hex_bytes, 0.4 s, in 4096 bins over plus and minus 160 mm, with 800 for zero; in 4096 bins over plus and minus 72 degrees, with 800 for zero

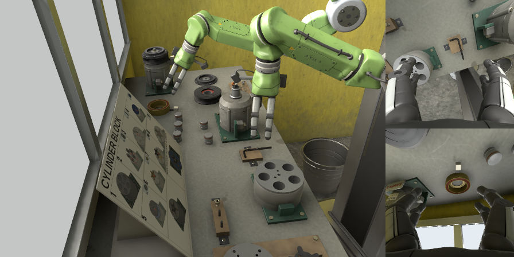R -116 521 1085, -49 87 10, -19 0 -98, 107, tips 18 -62 147, 18 61 147, -18 61 147, -18 -61 147. L 161 472 710, -1 100 2, 27 -2 96, 126, tips 18 74 147, 18 -74 147, -18 -74 147, -18 74 147. Base. Camera 637, -4 57 82, 100 8 0

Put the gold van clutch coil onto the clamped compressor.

8058007DB8057FB7FE25E8008008008008008008008008008008008007E68027F67FF8048000008008008008008008008008008008008008008B9781842
